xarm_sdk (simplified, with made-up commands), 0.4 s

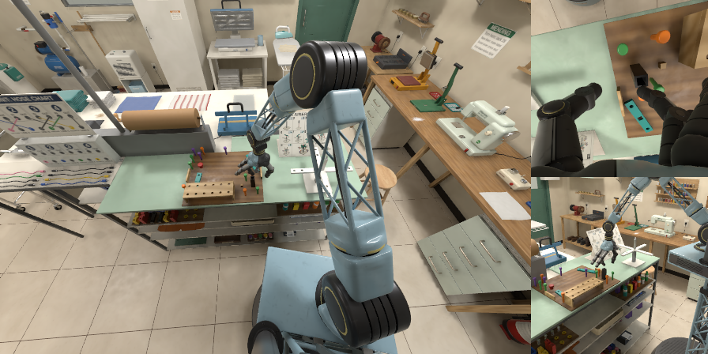R 615 350 1031, -1 1 -100, 0 100 1, 58, tips 0 -41 176, 30 124 157, 0 39 178, -30 124 158. Base. Camera 12 216 1848, 58 10 -81, 16 -99 0
arm.set_servo_cartesian([615.0, 349.9, 1031.0, 179.7, -0.6, -179.8])
arm.set_gripper_position(322)
arm.move_thumb(0.0, -41.5, 176.3)
arm.move_index(30.3, 124.5, 156.7)
arm.move_middle(0.0, 39.5, 178.2)
arm.move_ring(-30.3, 123.6, 158.0)
base.move(0.0, 0.0, 0.0)

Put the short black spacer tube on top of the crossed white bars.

arm.set_servo_cartesian([608.2, 393.9, 1015.5, 179.1, -0.5, -167.6])
arm.set_gripper_position(320)
arm.move_thumb(0.0, -41.8, 176.3)
arm.move_index(30.3, 124.2, 157.0)
arm.move_middle(0.0, 39.7, 177.5)
arm.move_ring(-30.3, 124.4, 157.6)
